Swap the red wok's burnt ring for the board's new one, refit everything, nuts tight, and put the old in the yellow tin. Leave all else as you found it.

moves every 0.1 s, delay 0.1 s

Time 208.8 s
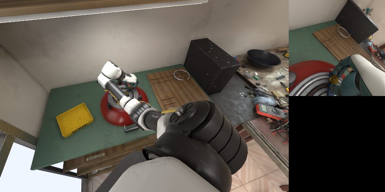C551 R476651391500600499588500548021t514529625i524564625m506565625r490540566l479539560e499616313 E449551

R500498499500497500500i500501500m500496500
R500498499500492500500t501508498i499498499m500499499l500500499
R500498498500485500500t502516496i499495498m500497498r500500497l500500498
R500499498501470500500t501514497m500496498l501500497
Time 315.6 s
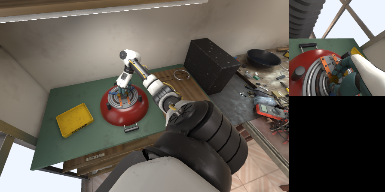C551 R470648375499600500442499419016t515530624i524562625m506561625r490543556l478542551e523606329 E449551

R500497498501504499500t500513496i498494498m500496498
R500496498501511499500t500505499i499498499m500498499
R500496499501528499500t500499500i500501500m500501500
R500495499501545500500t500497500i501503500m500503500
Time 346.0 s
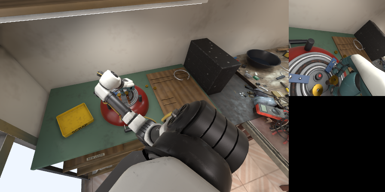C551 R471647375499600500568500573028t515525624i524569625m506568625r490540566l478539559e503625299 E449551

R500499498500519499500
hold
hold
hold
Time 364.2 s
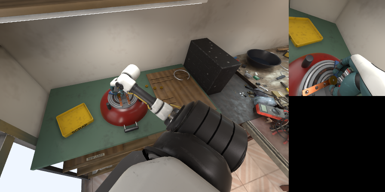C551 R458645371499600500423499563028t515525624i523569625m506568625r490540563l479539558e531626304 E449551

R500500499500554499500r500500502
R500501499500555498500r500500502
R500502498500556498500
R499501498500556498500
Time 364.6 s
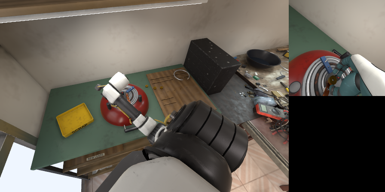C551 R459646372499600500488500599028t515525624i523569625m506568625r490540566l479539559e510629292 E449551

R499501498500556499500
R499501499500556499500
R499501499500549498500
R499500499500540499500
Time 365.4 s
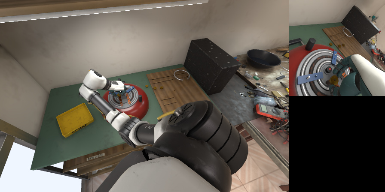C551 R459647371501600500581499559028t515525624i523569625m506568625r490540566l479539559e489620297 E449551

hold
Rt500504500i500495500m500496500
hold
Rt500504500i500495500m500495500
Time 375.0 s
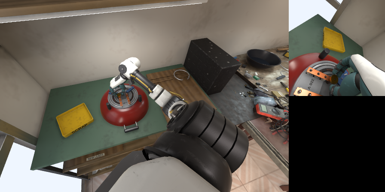C551 R459646371501600500400501501026t514526624i524567626m506567625r490543556l478541551e538615319 E449551

R497496499501556501500i500501500
R498497499501555501500m500501500r500499502l501498503
R498497498501554501500t501499500r500498506l500498505
R499498499501554500500m500502500r500499504
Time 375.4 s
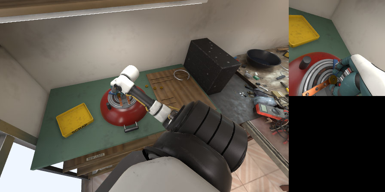C551 R459646371500600500428500570027t515526624i524568626m506567625r490542559l478540554e531625304 E449551

R499498499501555500500r500497504
R499499499501557500500r500498504l501500502
R499499499501557500500
R499500500501556499500l501500502
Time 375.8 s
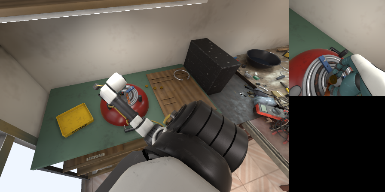C551 R459646371500600499497501600028t515525624i524568626m506569625r490539564l479539557e509629292 E449551

R499500500501556499500r500501501l500500502
R499499500501556499500r500501501
R500499499501550499500r500501501
R500499499501541499500
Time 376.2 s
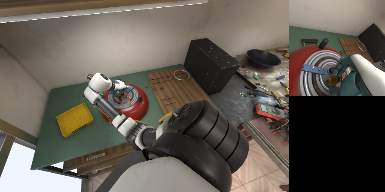C551 R459647371500600499566500575028t515525624i524568626m506569625r490540565l478539559e493623295 E449551

R501499499501525500500r500500501
R501498499501510500500
hold
hold
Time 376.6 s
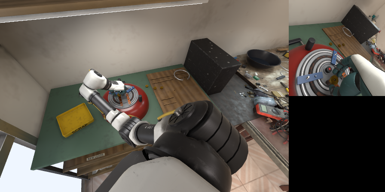C551 R459647371501600500581499558028t515525624i524568626m506569625r490540566l478539559e489620297 E449551

hold
Rt500504500i500494499m500496500
hold
R500498499500499500500t500504500i500495500m500496500
R500498499t500499500i500496500m500496500
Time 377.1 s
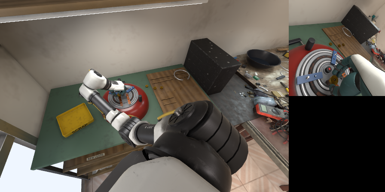C551 R459647371501600500581500559022t515527624i524563625m506565625r490540566l478539559e489620298 E449551

R500498499500498500500m500496500
R500499499500497500500t500501500i499500500m500499500
R500499498500492500500t500507499i499498499r500500499
R500498498500485500500t501509498i499497499m500498499r500500497l501500497
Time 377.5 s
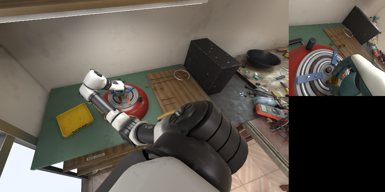C551 R459647372501600500579500562020t515527624i524562625m506562625r490540566l478539559e490621297 E449551

R500498498500470500500t501510498i499495499m500497499
R501498499500455500500t500510497i499494498m500496498r500500497
R501498499500447500500t500511497i499493498m500496498r500500497l501500498
R501498499501446500500m500495498r500500497l501501498
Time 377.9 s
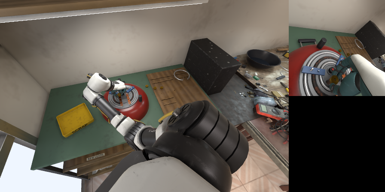C551 R459647372501600499542500591018t516529624i523562625m506562624r490540563l479539556e501627292 E449551

R500498499501445501500t500513496i499492497r500500497l500500498
R500498499500445501500t500515496m499495498r500500497l500500498
R500498499500445500500l500500498
R500498499500446500500i499491498r500501498l500501498
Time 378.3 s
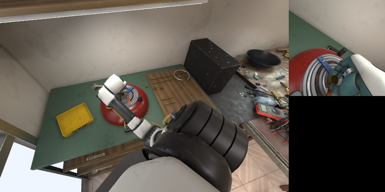C551 R459647372500600500467500594017t516529624i524562625m506561624r490540559l479540553e521629296 E449551

R500498499500446500500m500495498
R500498499499445501500
R500498498499445501500i498491497r499501499l500501499
R500498499499446500500
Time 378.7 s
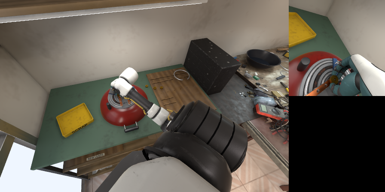C551 R459647371500600501411500546017t516530624i524562626m506562624r490541558l479541552e538620312 E449551

R500499499499445500500
R501498499499445500500t500514496r500501499
R501498499499445500500
R500498499499447500500
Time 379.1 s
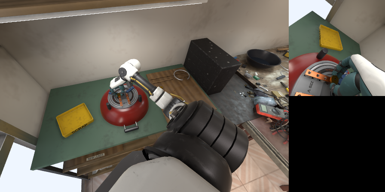C551 R459647371500600501404500471017t515530624i523562625m506562625r490542556l478541551e530612323 E449551

R500498499499454500500
R500498499499464500500
R500498498500479500500t500512496i499492497m500495498r500501499
R501498498500491500500t500510497i499493497m500496498
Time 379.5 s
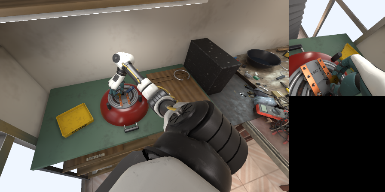C551 R459647371499600499436499423017t515530624i523562625m506562624r490542556l478541551e514608327 E449551

Rt500510497i499494498m500497499
hold
hold
R500497499501504500500t500505499i500497499m500498499
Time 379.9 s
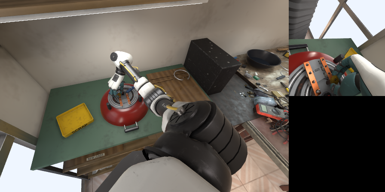C551 R459647371499600499439499420017t514530624i524562625m506562625r490543556l478541551e514607327 E449551

R500496499501511500500t500499500i500499500m500499500
R500496499501528500500t500498500i500502500m500502500
R501495499500545500500t500496500i500504500m500504500
R501496498500554500500t500497500
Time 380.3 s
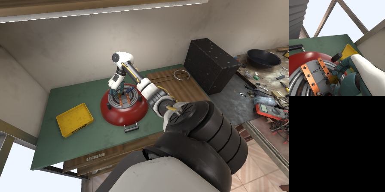C551 R459647371500600500421500439021t514528624i524564625m506564625r490543556l478541551e526611325 E449551

R500496498500556501500t500499500
R499496498500555501500
R498496498500556501500t501500500i500501500m500501500r500499502l501498502
R498497498501555501500i500502500r500498506l500498505
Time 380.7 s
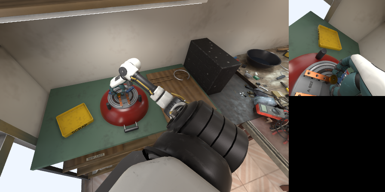C551 R459646371500600500401500512026t514526624i524566625m506567625r490543556l478541551e539617316 E449551

R499498498501554500500m500501500r500499504l500498505
R499499499500554500500r500499507
R500500499500554499500
R500500499500555499500l501500502
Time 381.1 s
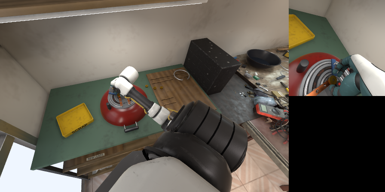C551 R459645372499600500435499576027t515526624i524568625m506568625r490540563l478539556e526628300 E449551

R499501499500555499500r500500502
R499501499500556499500
R499502498500556498500l500500502
R499501498499556498500
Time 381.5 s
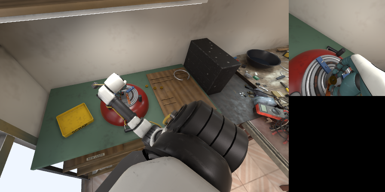C551 R459646372499600500508500600027t515526624i524568625m506568625r490540566l479539558e505628292 E449551

R499501498499555499500
R499501499500550499500
R499501498500540499500
R500499498500524499500
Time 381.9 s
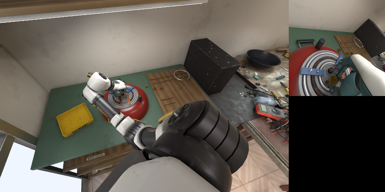C551 R459647372500600500572500570027t515526624i524568625m506568625r490540566l479539560e491621296 E449551

hold
R501498498500502500500
hold
hold
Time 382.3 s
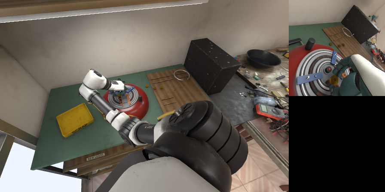C551 R459647371500600500581500558027t515526624i524568625m506568625r490540566l479539560e489620298 E449551

Rt500504500i500495500m500496500
R500498499500499500500
R500498499t500504500i500495500m500496500
R500499499500499500500t500498500i500495500m500496500
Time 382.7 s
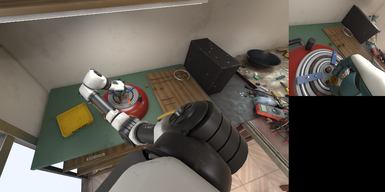C551 R459647371500600500581500559020t515528624i524563625m506564625r490540566l479539560e489620298 E449551

R500499499500498500500m500496500
R500498499500497500500t501506499i499498499m500499499r500500499
R500498498500492500500t502514497i499496498m500497498r500500497l501500498
R500498498500485500500t502518495i498494497m500494497
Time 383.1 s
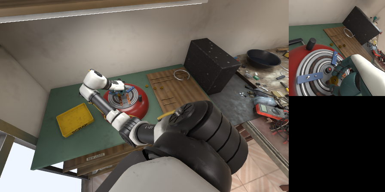C551 R459647371500600500577500563018t515529624i524561625m506562625r490540565l479539559e490620297 E449551

R500498498500470500500r500500497l501500497
R501498499500455500500t500510497i499494498m500495498r500500497
R501498499501447500500t499509498r500500497l501500497
R501498499501445500500t499511497r500500497
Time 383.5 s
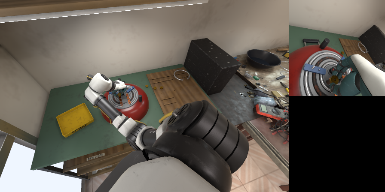C551 R459647372501600500533500594017t516530624i524562625m506562624r490540561l480539556e501627292 E449551

R501498499500445500500t499513496i499493498m500494498r500500497l500500498
R500498499500446500500t499515496i499492498l500500498
R500498499500446501500m500493498r500501498l500501498
R500498498500445501500
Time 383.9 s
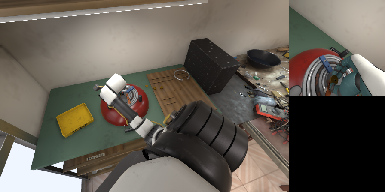C551 R459647372501600501459500591016t516530624i524561625m506562625r491540558l479539553e521629296 E449551

R501498498500445500500t499516495r499501498l500501499
R500499499500445500500
R500499499499445500500
R501499499498446500500t500515495m500492496r500502499l500501499
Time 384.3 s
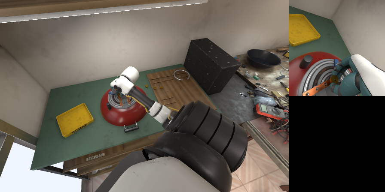C551 R458647371501600501407500537016t515531624i524561625m506562625r490541557l479540552e537620312 E449551

R501499499498445500500
R501499499499445500500
R500498499499445500500
R500498499499447500500
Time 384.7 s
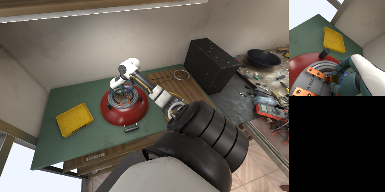C551 R459647371500600501407500462016t515531624i524561625m507563625r490543556l478541551e530612323 E449551

R501498499499453500500
R501498499499464500500
R501498498499479500500
hold
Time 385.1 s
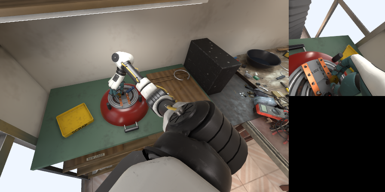C551 R459647371499600499438499422016t514531624i524561625m507563625r490543556l478541551e515608327 E449551

hold
hold
R500497499501504500500t501507498i499496499m500496499
R500496499501511500500t501500500i500501500m500499500
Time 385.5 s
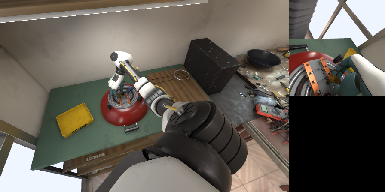C551 R459647371499600499438499422017t514530624i524561625m507563625r490543556l478541551e515608327 E449551

R501496499501528500500t500498500i500502500m500502500
R501496499500544500500t500496500i500504500m500504500
R501496498500553500500
R500495498500556500500t500498500
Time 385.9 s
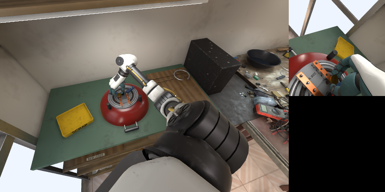C551 R459646371500600500407500463025t514527624i524566625m507567625r490543556l478541551e531612324 E449551

R498496498500557501500
R498496498501555501500m500500499
R498497498501555501500
R498498499500554500500t501500500i500502500r500500503l500500502
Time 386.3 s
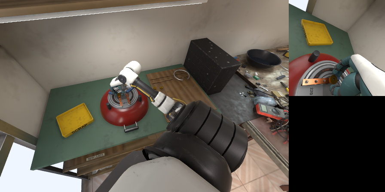C551 R459645371500600500408500539025t514526624i524566625m507567624r490543556l478541551e538620312 E449551

R499499499500554500500m500501501r500499504l500499503
R499499499500554500500r500498507l500498506
R499500499501554499500t500499501i499501500
R499501499500555499500r500501503l500500503
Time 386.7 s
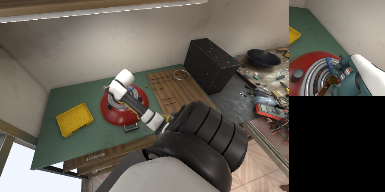C551 R459645372499600500460499591027t515526624i524568625m507568625r490541563l478539557e521629297 E449551

R499501498500556499500r500500502l501500502
R499501498500556499500r500500502
R499501498499556498500r500499502
R499501499499555499500l500500501
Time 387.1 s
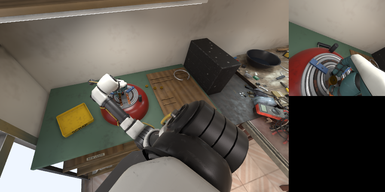C551 R459646372499600500536500593028t514525625i523568625m507568625r490541565l479539559e500627292 E449551

R499501499500549499500
R500501498500540499500
R500499498500525499500
R500498498500511499500
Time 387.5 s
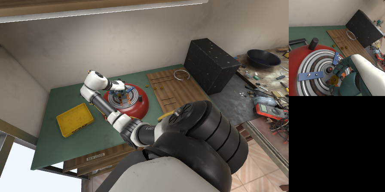C551 R459647371500600500580500560028t514525625i523568625m507568625r490540566l479539559e490620297 E449551

hold
hold
R500498499
Rt501507500i500495500m500495500
hold
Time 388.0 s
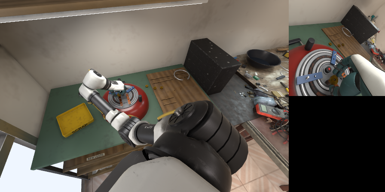C551 R459647371501600500581499558028t514525625i523568625m507568625r490540566l479539559e489620298 E449551

R500498499500499501500t500506500i500495500m500494500
Rt500503499i500497500m500498500
R501499499500499500500t501508498i500497499m499498499
R501499499500498500500t502515495i499495498m499495497r500500497l500500498
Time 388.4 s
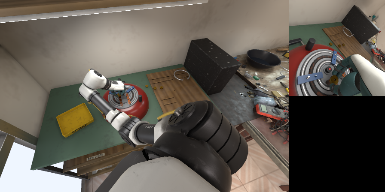C551 R459647372500600500581500559019t515529625i524563626m507563626r490540566l479539559e489620298 E449551

R500498498500495500500t502520493i499493497m499493496l501500497
R501498499500491500500t502519494m500494498r500500497
R501498499500481500500t502517495i499492498r500500497l501501498
R501498499500465500500r500500497l501501498
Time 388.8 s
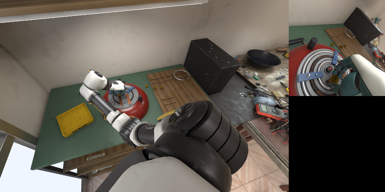C551 R459647371500600500575500566016t515531624i524563625m506562625r490540562l479539556e492622296 E449551

R501498499501452500500r500500497l500500498
R501498499501446500500r500500497l500500498
R501498499500445500500
R500498500500445500500t500517494r500501498l500501498
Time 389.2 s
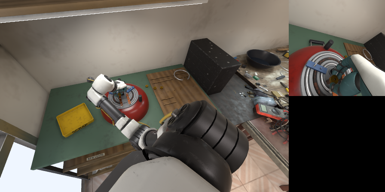C551 R459647372501600500518500598016t516531624i524563625m506561625r491540559l479540554e506629292 E449551

R500498499500446501500
R500498499500445501500
R500498499500445501500t499517495i498491497r499501499l500501499
R499498499500444500500
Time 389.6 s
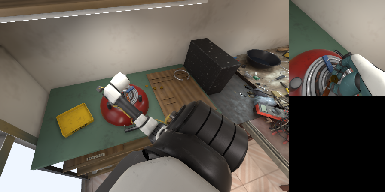C551 R459647372501600500445500584016t516531624i524564625m506561625r491541557l479541552e528627301 E449551

R499498499500445500500
R500498498499446501500t499516495r500501499
R500498498499446501500
R500498499499446500500
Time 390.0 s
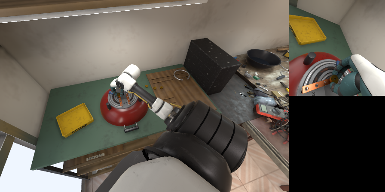C551 R459647371500600501403500523016t515532624i523564625m506562625r490542556l478542551e539617316 E449551

R500498499499445500500
R500498499499445500500
R500498498499448500500
R500498498499456500500
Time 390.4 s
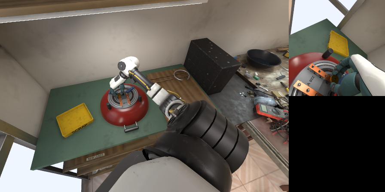C551 R459647371500600501414500449016t515532624i523564625m506562625r490543556l478542551e524611325 E449551

R500498498499467500500
R500498498500483500500
R500498498500494500500
hold
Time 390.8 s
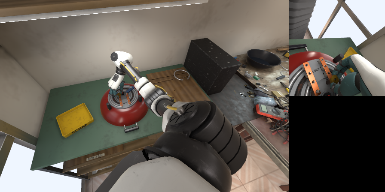C551 R459647371499600500439499421016t514531624i523563625m506562625r490543556l478542551e514607327 E449551

hold
R500497498501504500500t501514496i499492498m500495498
R500496498501511500500t500506498i500497499m500498499
R501496498500528500500t500499500i500501500m500501500
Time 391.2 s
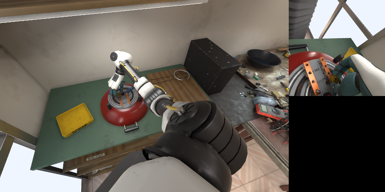C551 R459647371499600500437500423017t514531624i523563625m506562625r490543556l478542551e516608327 E449551

R501495498500545500500t500498500i500503500m500503500
R501495498500554500500t501496500i500505500m500504500
R500495498500556500500m500503500
R499496498501556501500i500501500m500502500
